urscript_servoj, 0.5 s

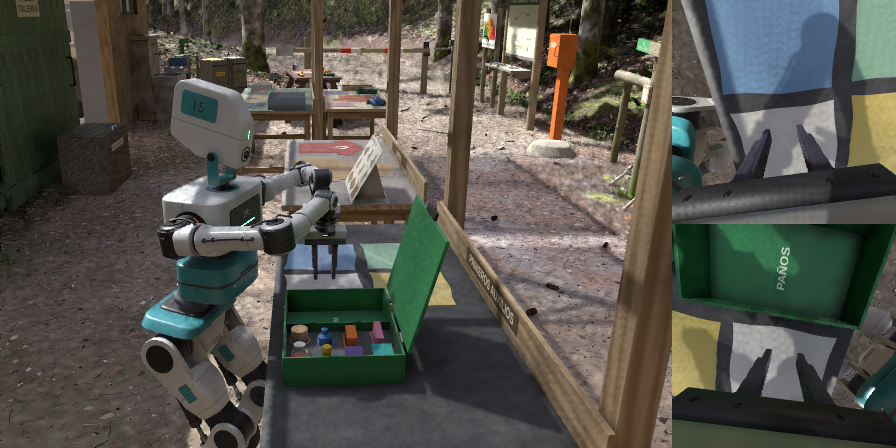R joints 98 3 -87 92 -79 88 -24, 373 83 101, -4 9 -100, -92 -39 1, 45. L joints 84 81 -68 139 -77 95 -8, 295 275 102, 4 -10 -99, 92 39 0, 47. Torso joints 273. Base. Camera 979 -1625 903, -30 90 -33, 95 32 1
servoj([1.7100, 0.0572, -1.5261, 1.5994, -1.3856, 1.5310, -0.4176]) # right
rq_move(165) # right
servoj([1.4612, 1.4110, -1.1813, 2.4299, -1.3468, 1.6570, -0.1367]) # left
rq_move(161) # left
set_torso([0.273])
set_base([0.000, 0.000, 0.0000])

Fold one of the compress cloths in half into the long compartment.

servoj([1.6199, 0.0436, -1.6198, 1.6129, -1.4883, 1.4466, -0.4115]) # right
servoj([1.2990, 1.4548, -1.2845, 2.4656, -1.5551, 1.4875, -0.1610]) # left
set_base([0.000, 0.000, 0.0004])
